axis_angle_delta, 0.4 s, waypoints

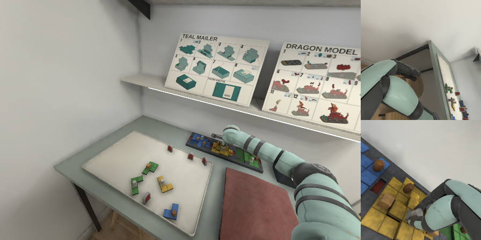R 502 -628 43, 4 -3 -100, 41 -91 4, 3, tips 13 28 105, 13 50 106, 6 38 56. L 164 295 115, 35 -92 15, -85 -24 47, 81, tips 13 10 103, 18 -89 104, 3 -90 105. Base. Head -33 18. Camera 194 -51 525, 71 -51 -49, -52 -84 12

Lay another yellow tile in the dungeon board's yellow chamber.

right position: 0.0 0.0 -0.4; rotation: 0.13 0.99 -0.01 2.0; gripper: 0.0; thumb: 0.0 0.7 -0.2; index: 0.1 -0.8 -0.2; middle: 0.0 0.0 0.0
left position: 0.0 0.0 0.0; rotation: -0.98 -0.19 -0.02 0.1
base: -0.1 -0.1 0.0
